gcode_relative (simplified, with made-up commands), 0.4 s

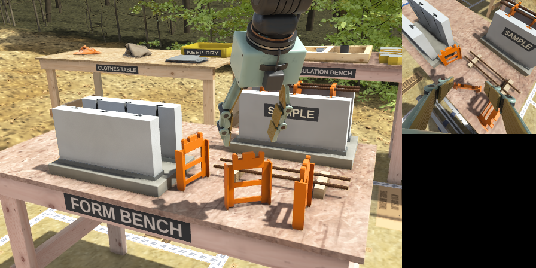R 601 -368 894, 27 -35 -90, -80 -60 0, 99. Base. Camera 336 414 1185, 42 -84 -33, -90 -44 -3

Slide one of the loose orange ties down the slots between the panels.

G91 G1 X0.3 Y0.0 Z-7.8 A0.2 B0.0 C-0.3 S98.7
